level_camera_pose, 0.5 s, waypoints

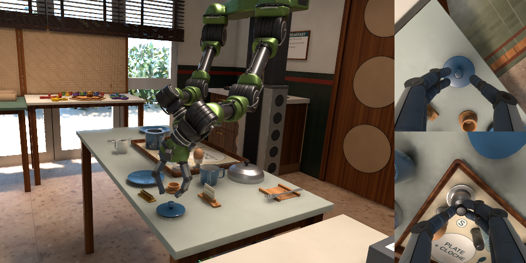R -42 368 1202, 0 100 0, -97 0 25, 13, tips 0 -15 146, 12 14 146, -12 16 146. L -61 377 843, -5 98 -20, -97 0 25, 34, tips 0 26 146, 12 -25 147, -12 -25 147. Base. Camera 448, 1 23 97, 100 -5 0
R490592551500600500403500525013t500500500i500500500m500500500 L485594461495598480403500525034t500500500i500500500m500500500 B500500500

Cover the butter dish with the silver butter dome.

R489596551500600500403500525000t500505498i500496499m500498500
